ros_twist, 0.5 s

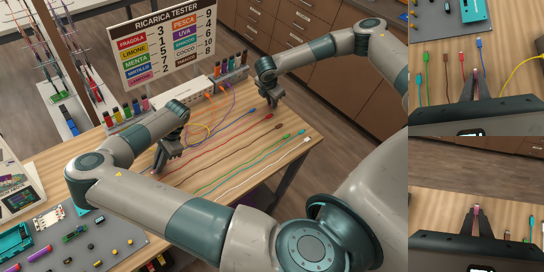R 593 -300 16, 0 -39 -92, -100 -1 0, 15. L 589 275 16, 0 39 -92, 100 1 0, 11. Base. Camera 90 423 876, 49 -35 -80, -57 -82 1

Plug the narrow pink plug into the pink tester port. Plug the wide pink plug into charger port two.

right_twist: {linear: {x: 0.026, y: 0.078, z: 0.169}, angular: {x: 0.01, y: 0.00, z: 0.53}}
right_gripper: {position: 0.000}
left_twist: {linear: {x: 0.016, y: -0.003, z: 0.080}, angular: {x: 0.00, y: 0.00, z: -0.48}}
left_gripper: {position: 0.000}
cmd_vel: {linear: {x: 0.000, y: 0.000}, angular: {z: 0.000}}
